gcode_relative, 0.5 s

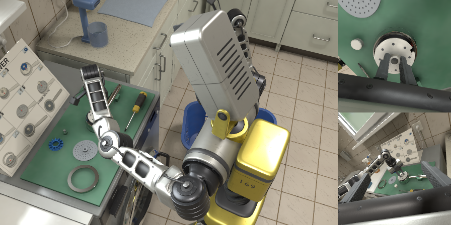R 348 -316 1194, 75 64 -15, 56 -75 -35, 110. L 545 -41 922, -1 0 -100, 85 -53 -1, 21. Base. Camera -57 604 1996, 26 -57 -78, -89 -46 3

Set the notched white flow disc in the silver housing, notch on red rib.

T2 G91 G1 X1.3 Y1.0 Z-2.2 A0.1 B0.0 C0.2 S0.0
